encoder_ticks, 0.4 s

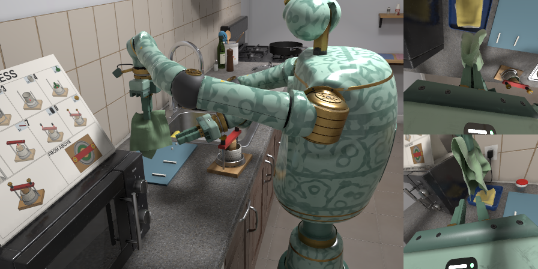R joints 73 25 -95 130 23 -97 115, 448 24 228, 87 41 -28, 43 -90 0, 23. L joints 105 8 -86 60 141 -126 87, 541 50 314, 1 1 -100, -18 -98 -1, 2. Torso joints 430. Base. Camera 128 1126 726, 20 -90 -39, -98 -21 -4
2875,2330,966,3522,2306,944,3359,23,3247,2139,1074,2733,3656,610,3043,2,430,0,0,2048

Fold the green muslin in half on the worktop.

2869,2293,965,3453,2285,953,3372,23,3246,2139,1074,2733,3654,611,3043,0,430,0,0,2048
